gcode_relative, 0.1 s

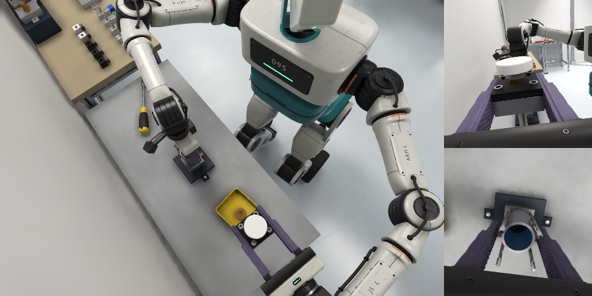R 459 -92 96, 1 0 -100, -21 -98 0, 64. L 520 199 281, -20 -98 0, -98 20 1, 60. Base. Camera 592 265 961, -23 -31 -92, -66 75 -9

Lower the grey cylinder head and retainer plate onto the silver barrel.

T1 G91 G1 X-0.5 Y0.1 Z7.8
T2 G91 G1 X0.0 Y0.0 Z0.0 A0.0 B0.0 C0.0 S49.7
